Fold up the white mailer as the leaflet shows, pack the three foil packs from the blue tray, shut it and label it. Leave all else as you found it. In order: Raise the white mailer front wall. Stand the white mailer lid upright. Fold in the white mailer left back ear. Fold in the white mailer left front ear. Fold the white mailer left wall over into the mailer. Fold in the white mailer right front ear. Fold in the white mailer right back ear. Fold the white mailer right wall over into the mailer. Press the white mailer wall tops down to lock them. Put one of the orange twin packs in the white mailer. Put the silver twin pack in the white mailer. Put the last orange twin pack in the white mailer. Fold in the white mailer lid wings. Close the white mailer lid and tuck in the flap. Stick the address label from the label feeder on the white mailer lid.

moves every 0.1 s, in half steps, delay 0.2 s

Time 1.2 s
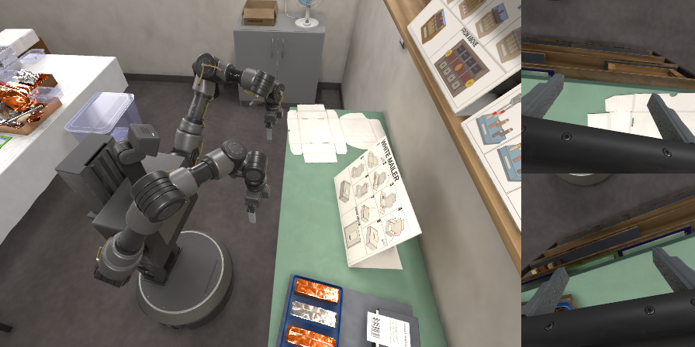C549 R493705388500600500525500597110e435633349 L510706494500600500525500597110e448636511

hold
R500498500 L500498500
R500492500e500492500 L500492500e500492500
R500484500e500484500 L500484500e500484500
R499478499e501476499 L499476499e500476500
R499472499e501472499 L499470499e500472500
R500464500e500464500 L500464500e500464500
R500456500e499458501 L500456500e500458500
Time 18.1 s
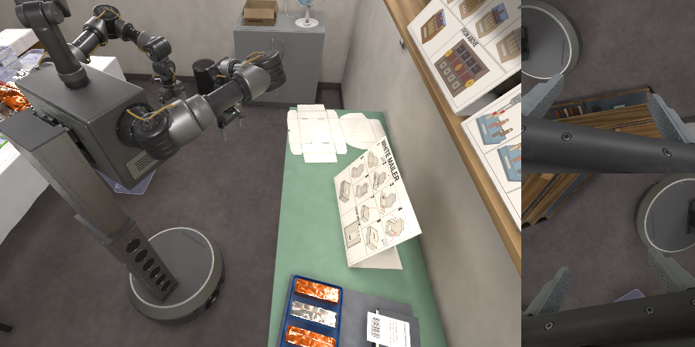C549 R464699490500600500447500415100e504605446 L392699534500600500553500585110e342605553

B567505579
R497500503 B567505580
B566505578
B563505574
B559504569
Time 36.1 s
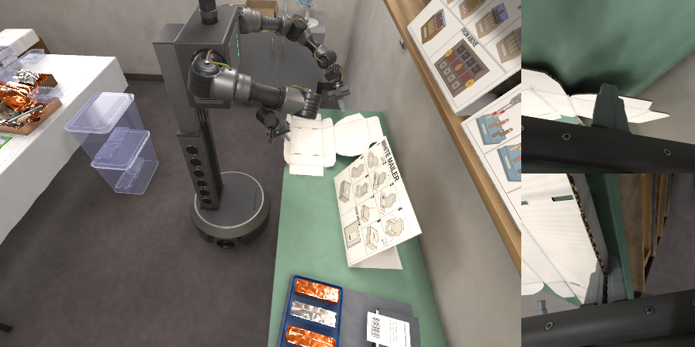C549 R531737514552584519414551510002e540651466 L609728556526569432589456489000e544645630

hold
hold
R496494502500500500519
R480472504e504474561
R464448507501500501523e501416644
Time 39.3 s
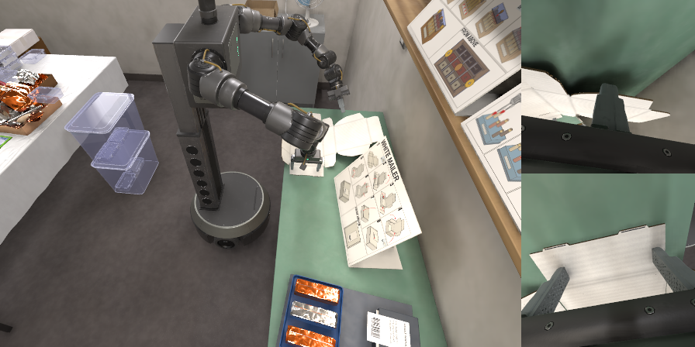C549 R548742467502598517401500511109e529634410 L609728556526569432589456489000e544645630

L503504494499500501500
L506528473490504505500
R499516501 L507548447481508512500
L502534432478512515500
L495496431477510514500
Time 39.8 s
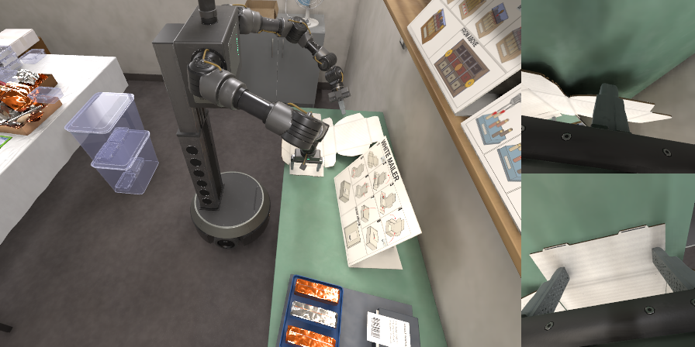C549 R548742467502599517401500511109e529634410 L610729554524567430590457490000e545647627

L478450453475510515500
L459422474473510518500
L439416487477508522500
R499516501 L420430495484506526500
L405448500490504529500
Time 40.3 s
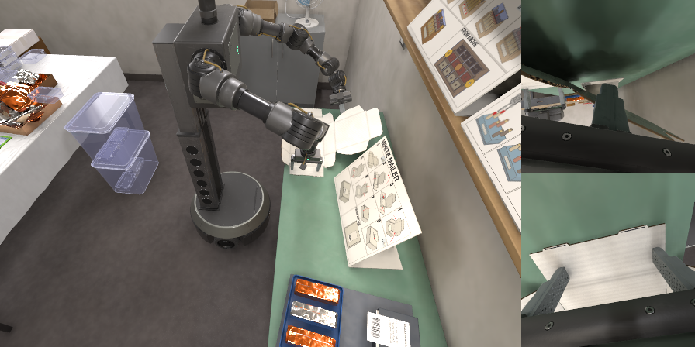C549 R548742467502599517401500512109e529634410 L604723541508552415594469490000e546653620

L398466502497502530500e475480566
L397492501503502532500e480482549
L401510496510502534500e486492530
L417536487520502532500e499500501
L442550480527502530500e518496471
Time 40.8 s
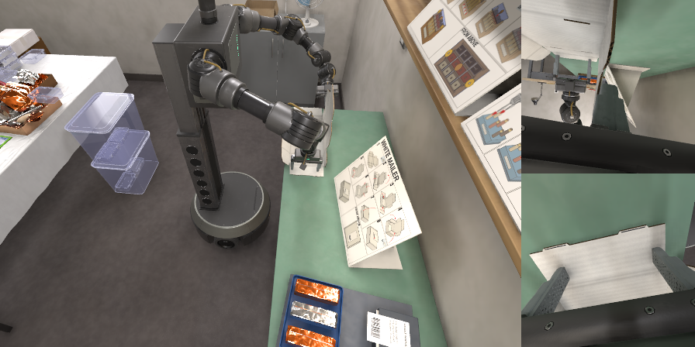C549 R548742467502599517401500512109e529634410 L580714542494549413599493489000e540647637

L469558475531504528500e535496440
L490558478534506525500
L502552483531506520500
L505546488526504516500
L504538490517504508500
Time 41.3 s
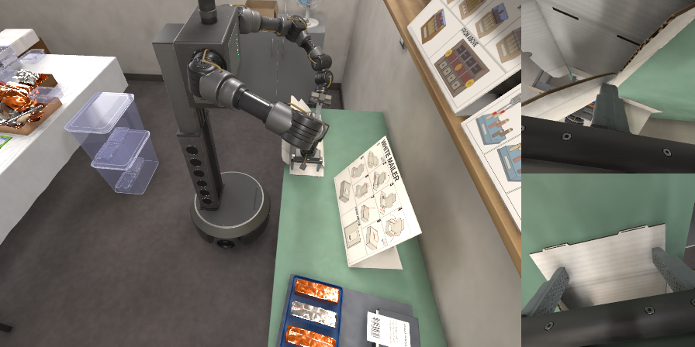C549 R548742467502599517401500512109e529634410 L569726538478565427597520489000e544646630

L500528494511502502500
L499520499
L500516500503500500500
hold
hold
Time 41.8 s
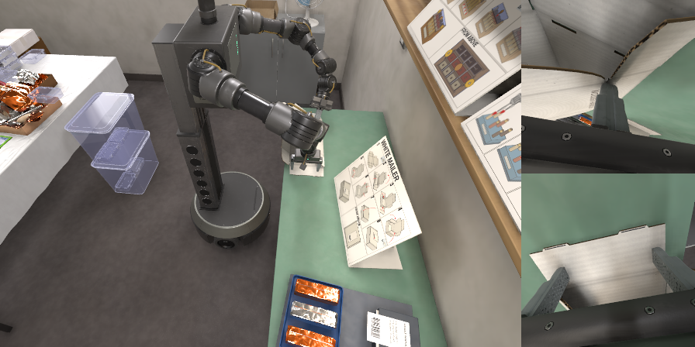C549 R548742467502599517401500512109e529635410 L569731537473571435596526489000e548646620

hold
hold
hold
hold
hold
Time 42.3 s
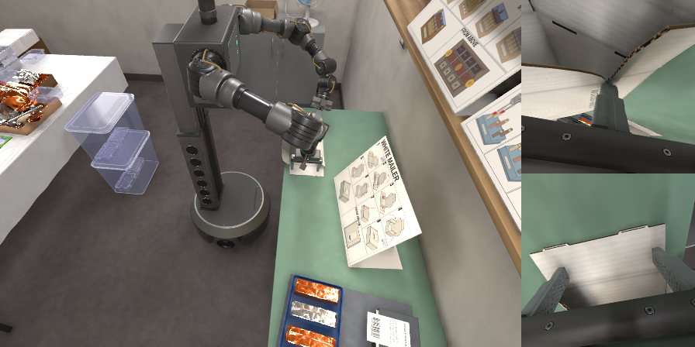C549 R548742467502599517401500512109e529635410 L568731537473571435596526489000e548646619

hold
hold
hold
hold
hold
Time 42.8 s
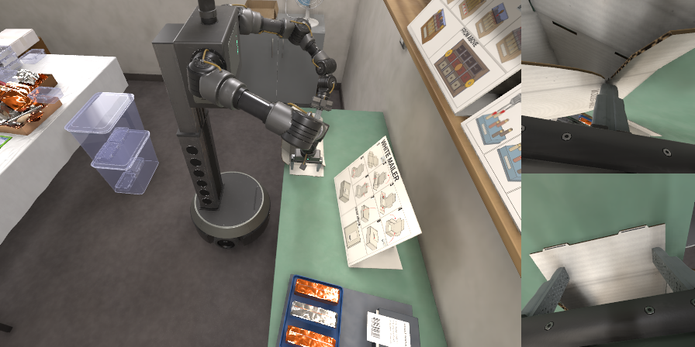C549 R548742467502599517401500512109e529635410 L568731537473571435596527488000e548646619

hold
hold
hold
hold
hold
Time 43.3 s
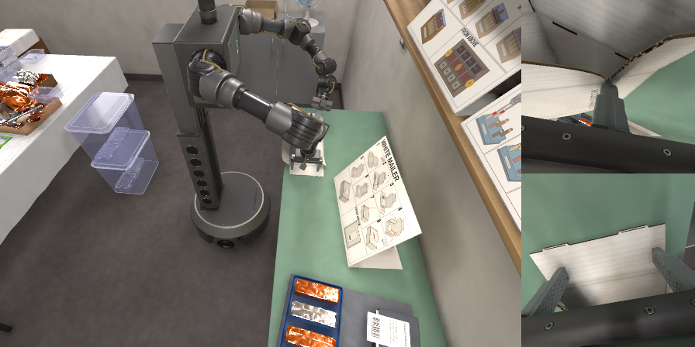C549 R548742467502599517401500512109e529635410 L568731537472571435596527488000e548646619

hold
hold
L511490502494498495500
L519472506487496491500
L525456512479496484500
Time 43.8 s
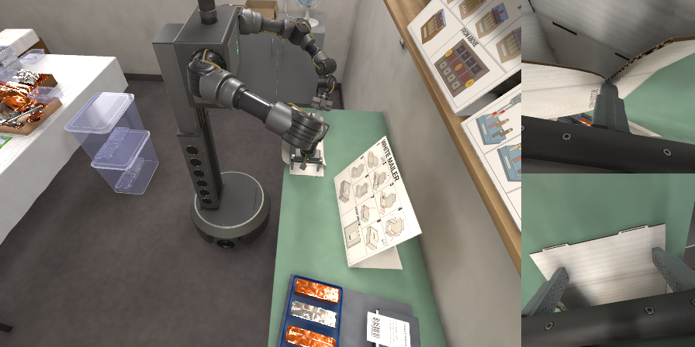C549 R548742467502599517401500512109e529635410 L568731537473571435596526488000e548646619

L526452516474496479500
L533456517471496476500
L542466516471496476500
L561480513478498474500
L575492509486500471500
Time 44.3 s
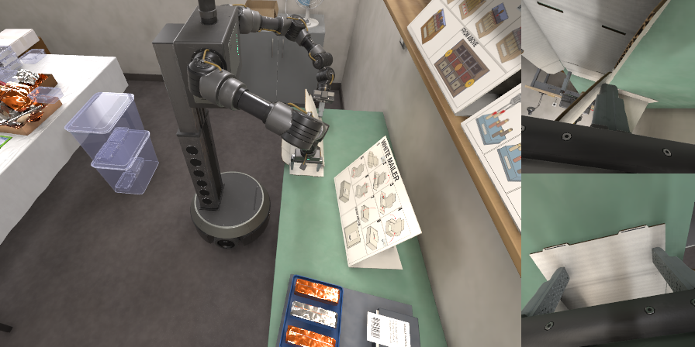C549 R548742467502599517401500511109e529635410 L575721540486560421599508488000e543646631

L574504502492500473500
L562514500496500480500
L551520503499500483500
L549520512505498480500
L541522529512494475500
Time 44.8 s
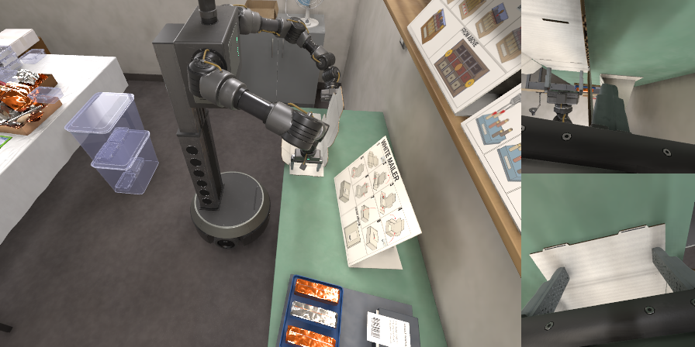C549 R548742467502599517401500511109e529634410 L591720542497554416598487488000e543649630

L533520541520492472500e497478521
L519522542526490472500
L510524534528490472500
L498530526529488475500
L494534522527486476500
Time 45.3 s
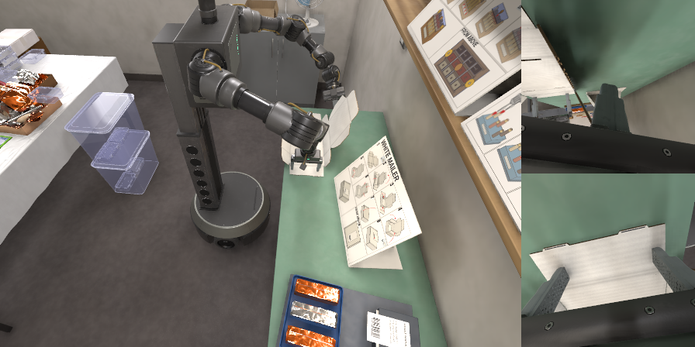C549 R548742467502599517401500511109e529634410 L598725550515564424594466490000e543646632

L484542521529484477500
L478544518529486480500
L484530512519490488500
hold
hold
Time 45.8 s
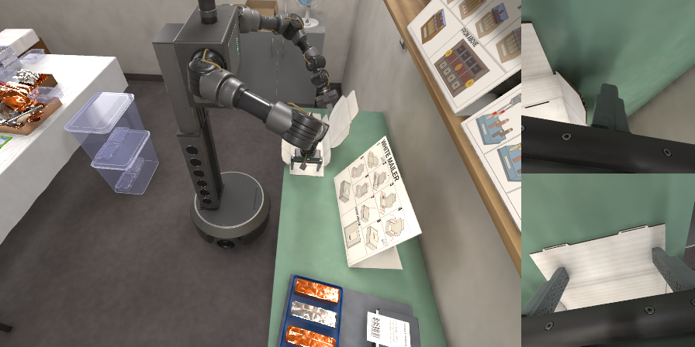C549 R548742467502599517401500511109e529634410 L595734555536575444586451490000e540646637

L501502499
hold
L484502496
L452500494
L429498486503498497500
L421498477505498494500e489506515
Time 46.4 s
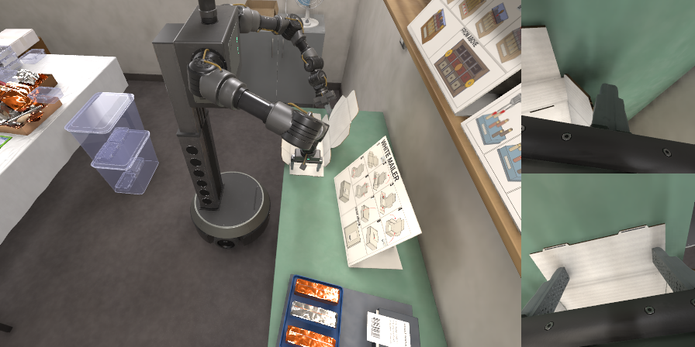C549 R548742467502599517401500511109e529634410 L592734555537575445586450490000e540647637

L430502458511494491500e502514489
L448498439515490487500e519518458
L458500424519486488500
L468498422524484489500
L480494439521486492500
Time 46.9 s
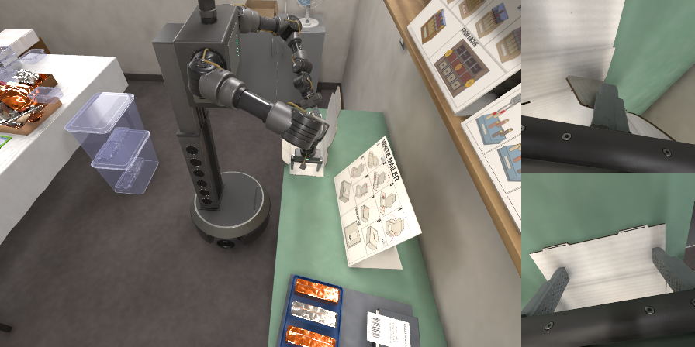C549 R548742467502599517401500512109e529634410 L575733547546576454582444490000e538649638

L491494465
L496496504501498501500
L494496546496502510500
L499494572494506516500e477466579
L514498580494506516500e474460582
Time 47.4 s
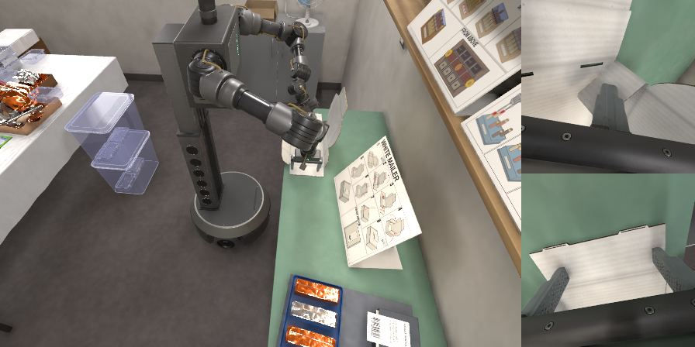C549 R548742467502598517401500512109e529634410 L571731539552578466581442491000e545652623

R499494499 L502500578497504521519
R501452496 L468502574503500530500
R493418505503498494494 L439502564510498536537
R474412522502498486500e493444480 L435504554514496538500
R450430546502498480488e501466496 L441510544519496539534
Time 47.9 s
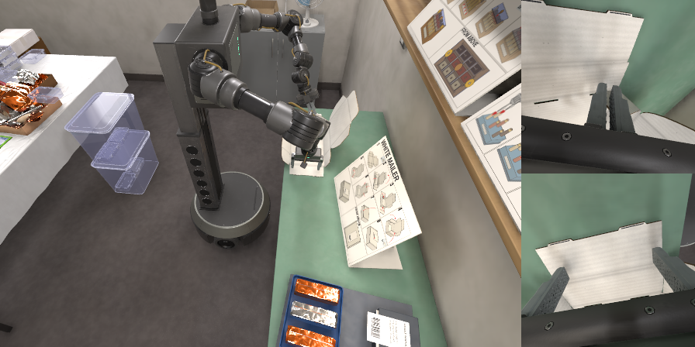C549 R548739466502599517401500512110e529632409 L569731557537585462589456490006e539643641

R437446567503498479500e517480520 L449520535520498537500
R432462581505498480483e532496548 L463530526521498536521
R433470588505500480500e549502583 L477536517519498533500
R442482599502500477495e567510637 L486540509514498526500
R460496604500500473500 L493544505
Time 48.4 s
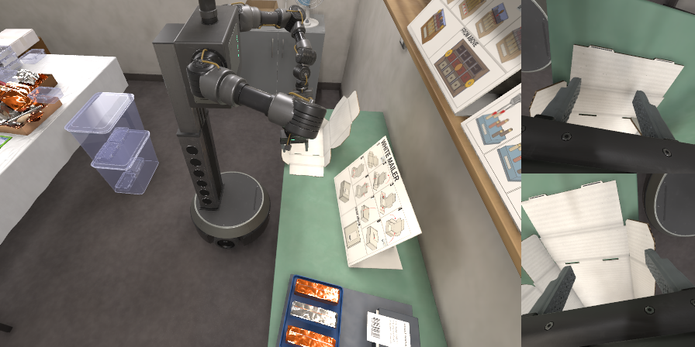C549 R535721481519596520402517511092e531624411 L555735568507597478599491488070e542637638

R475506607497500470496e559526729 L496538502
R485516605496500469500e532530759
R493528597497500470497e499526753 L499510501
R505550566499500475500e478534688
R517560532498500482500e476544592
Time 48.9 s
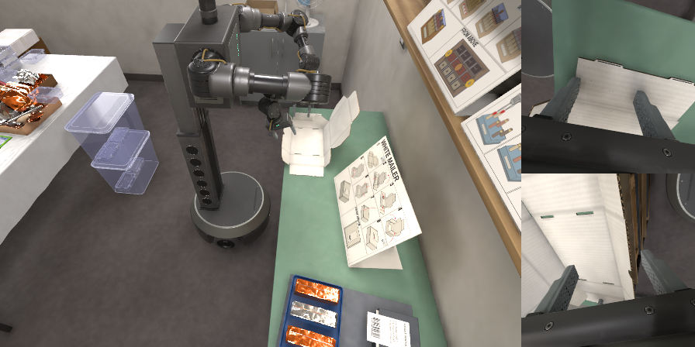C549 R527721507541589520409540510080e545629457 L554742569498598482599500489070e545640632

R533548506498500490500e493536493
R544522497e507514433 L500510500
R546492494e512494419
R538480494500500503483e511482426
R520492496502502515500e509484416 L500510500500500500500
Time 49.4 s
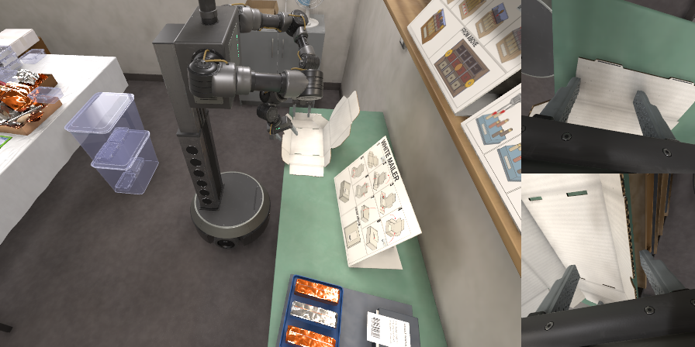C549 R533731513551584519414550510080e543636476 L554742569498598483599500489070e545641632

R507510498503500527464e503494405
R503526500505500537500
R500532500506500538473
R499530501505500539500
R494526503505500539484
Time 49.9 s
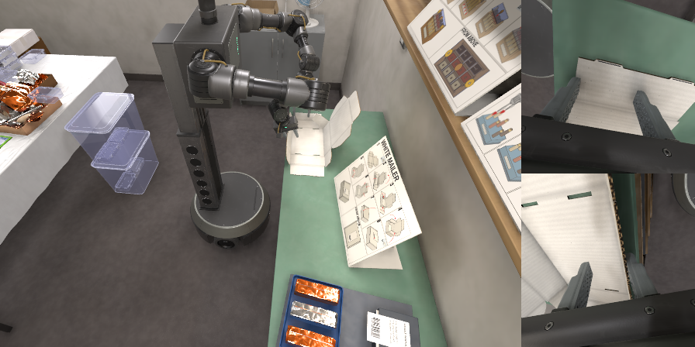C549 R536732512534592520406532511037e544634456 L554742569498598483599500489070e545641632

R493518502505500539500
R492514500506500535500
R496508499502500521500
hold
hold
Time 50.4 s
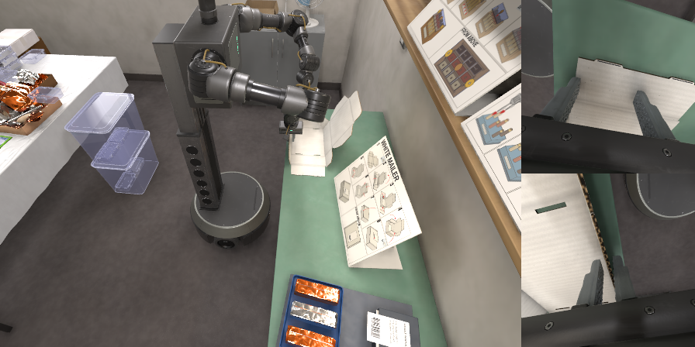C549 R534737512504597524401502511014e542637444 L554742569498598483599500490070e545641632

R501502499501500501486
hold
hold
hold
hold
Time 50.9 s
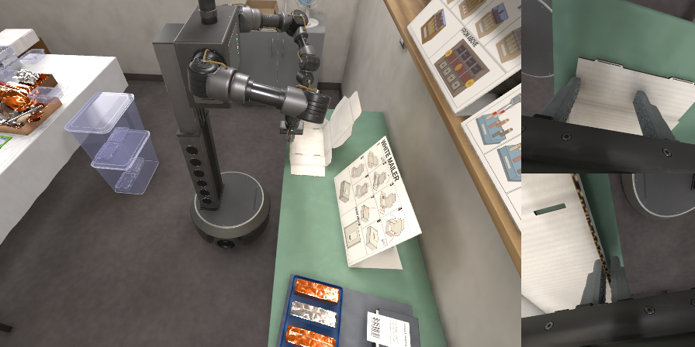C549 R535737512503597525401501512003e542637443 L554742568498598483599500489070e545641632

hold
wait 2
L490482502499502499484
L482458502497502500468
L472454507493500499500
L461470513490500502460e481480542
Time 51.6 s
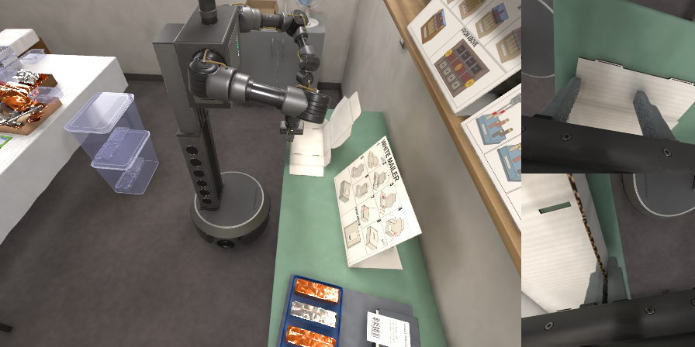C549 R535737512504597524401501512002e542637443 L553741569498598483599500489070e545640632

L453484516490500502469e474494547
L447488514487500502463e468502547
L435496503485500502500
L433500488485500502500
L450504457487500502500
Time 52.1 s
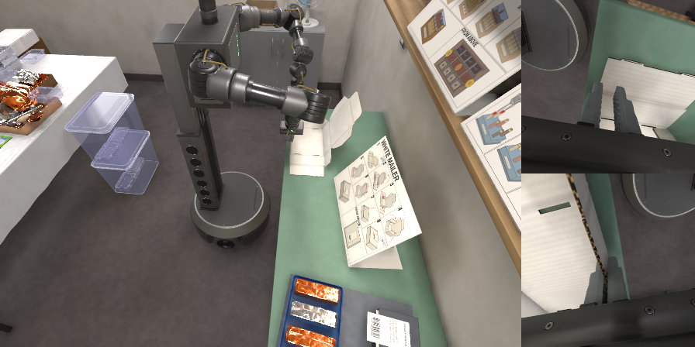C549 R535737512503597524401500511002e542637443 L543734572497597475599500489009e539637643

L481504434492500500500
L523504437
L556500454
L569496460e532486453
L564494453e536484443
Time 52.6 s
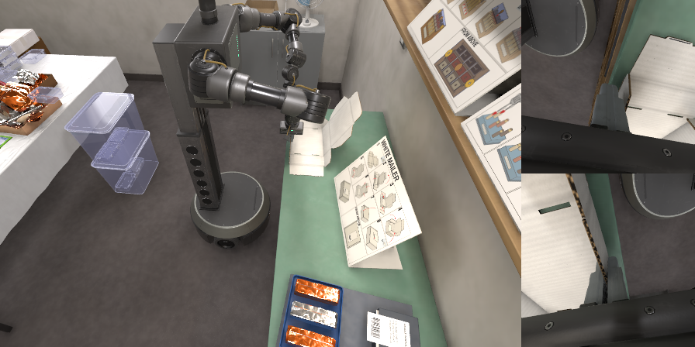C549 R534737512503597524401500511002e542637443 L535734562496594466599500489000e539642641

L550492440508500500500e544486419
L531490431515500498500e546488402
L509490425513500498500e539490400
L491492424507500498500
L468496431
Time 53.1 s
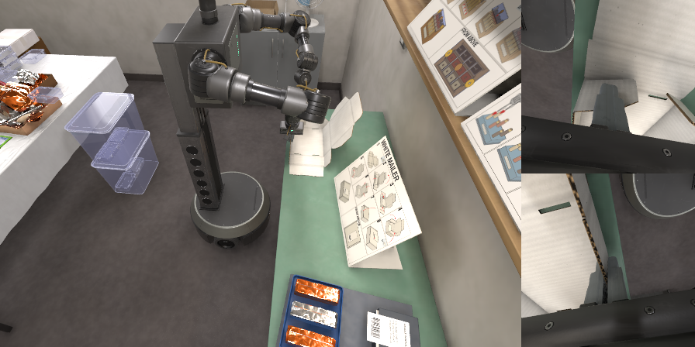C549 R535737512503597524401501512002e542637443 L548733549496596471599500489000e549639624

L456498441
L466500463
L487500488
L514500518
L529500540
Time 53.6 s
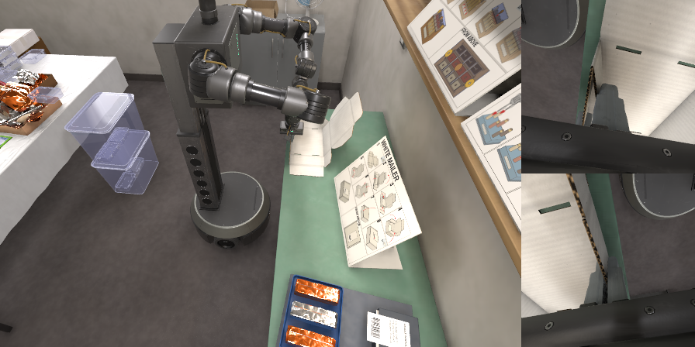C549 R534737512503597524401500512002e542637443 L542732533497597474599500489000e553640607

L538500551
L533500547
L523500529
hold
hold
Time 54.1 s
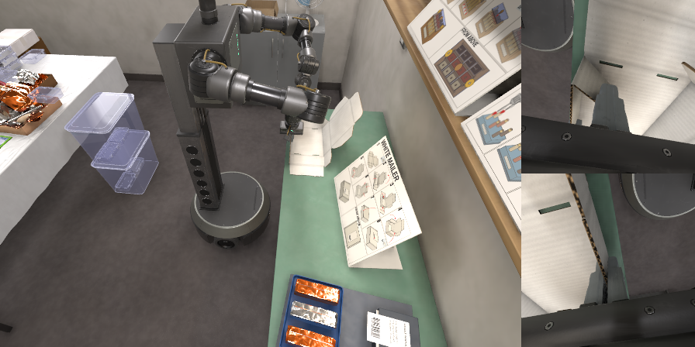C549 R534737512503597524401500511002e542637443 L547732540497597474599500489000e551639615

hold
hold
hold
hold
hold
hold
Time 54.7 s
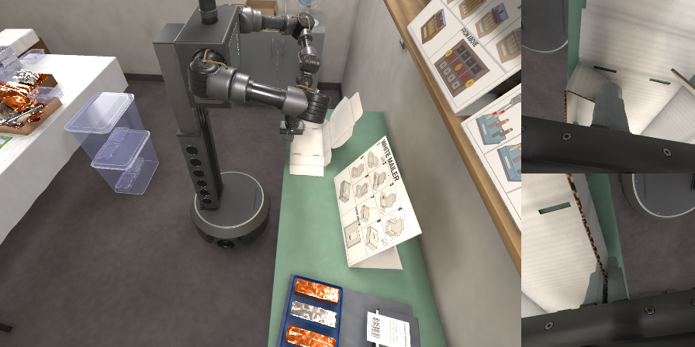C549 R534737512503597524401500511002e542637443 L549732542497597474599500489000e551639616

hold
L507486522494522486500
L511470545487544472500
L513464560486556465500e468472598
L510470560486556465500e459478598
L510478558493556466500e461480581
R500502500 L507484558503556464500
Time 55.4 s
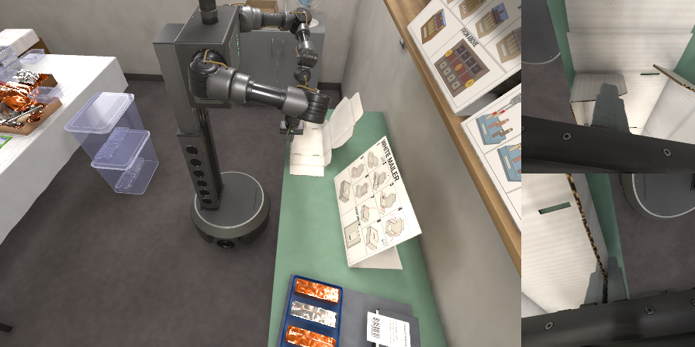C549 R534737512503597524401500511002e542637443 L551727550504595468593484466000e548635628

L504488561510558463500
R500500500 L502490564511556464500
R504482498503500506500 L499492564511556464500
R508462497505500510500 L499492564512556463500
R513450495506500514500e502456477 L498494558512556463500
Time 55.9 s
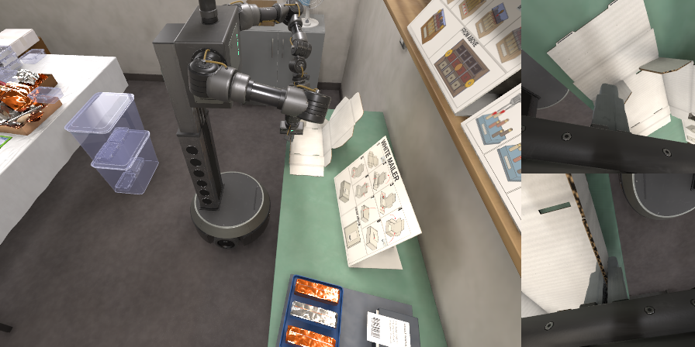C549 R534737512503597524401500511002e542637443 L552723565516592464557462427000e538631646

R510450495506500514500 L501498552512556463500
R510450495508500512500 L502512548513552465500
R510452495508500512500 L503532541513548468500e459516536
R507468498 L504564531512540475500
L505584524510532480500
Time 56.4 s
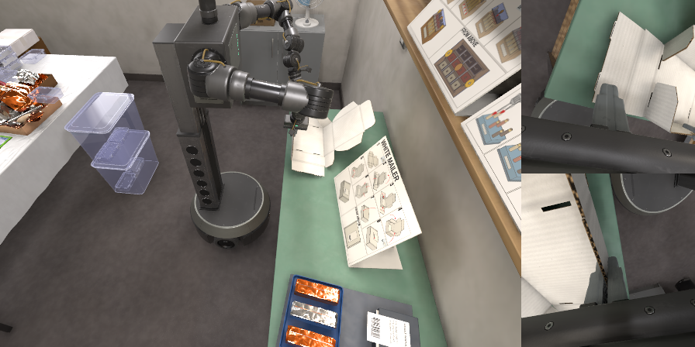C549 R537726511494596528401490511002e542628438 L553723579527589463503461408000e525631661

L502564515506520487500
L500526506503508494500
L500502500
R499500499
hold
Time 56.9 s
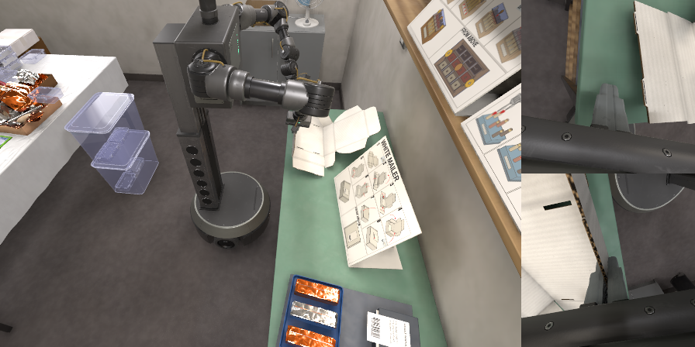C549 R538722511491595530402487511002e542625436 L553736584531587462476468408000e521639662

hold
R500500500501500501500 L499502483487504502500
L497504465476510503500
L497504459470512503500
L497504462469512504500
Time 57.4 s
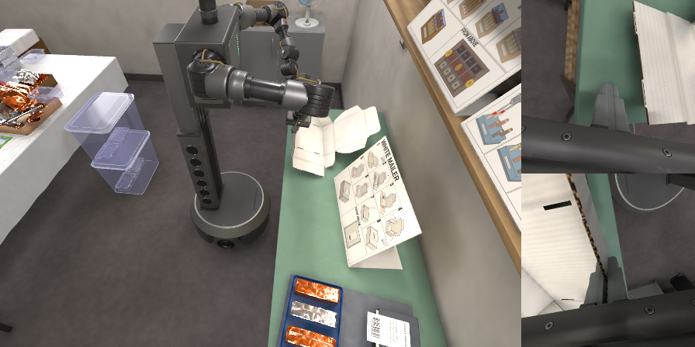C549 R538722511490595530401487511002e542625436 L553736583530586460476466409000e521640663

L497504468468512503500
R499504501 L497500470470512503500
R496522502498500496500 L502492480480508501500
R492540503497500492500 L508484488
R489550503495500487500 L511478494
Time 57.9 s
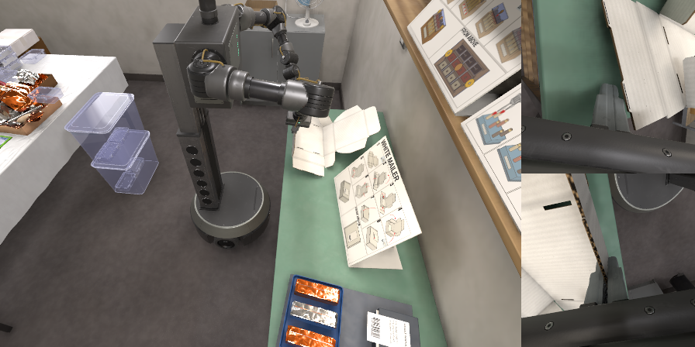C549 R538722511490595530402487511002e542625436 L553737574523573436469443424000e518645663

R487550505495500487500 L513478495
R487550505494498489500 L508486497
R487548505494498489500e501532528 L504490496
R493532505 L508472483
L515450468500500500519e522472490
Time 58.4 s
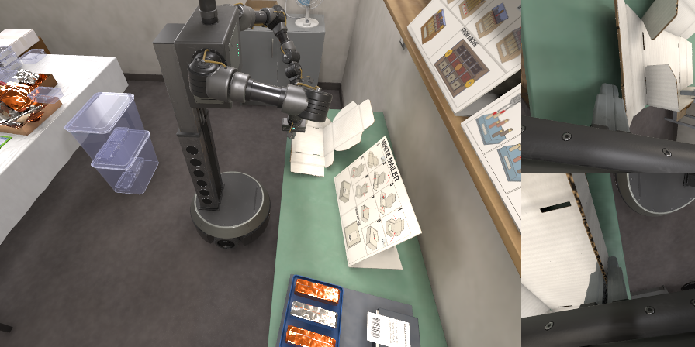C549 R536732512499596527401496512002e542634441 L555733572521571433467440427000e519644663

L515440454
L506446446500502500537
L502462442
L499474439500500500526
L497488432
